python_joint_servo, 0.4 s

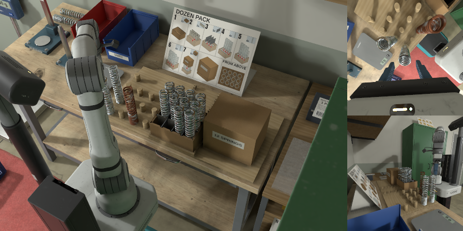R joints -40 7 107 -1 66 86, 395 263 245, 0 0 -100, -71 -71 0, 58. Torso joints 514. Base. Camera -397 -576 1300, 54 34 -77, 49 -87 -5
arm.servo_j([-0.705, 0.121, 1.871, -0.014, 1.158, 1.498])
arm.gripper.move(0.058)
torso.move(0.514)
base.move(0.000, 0.000, 0.000)

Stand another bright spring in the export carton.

arm.servo_j([-0.705, 0.157, 1.944, -0.014, 1.048, 1.499])
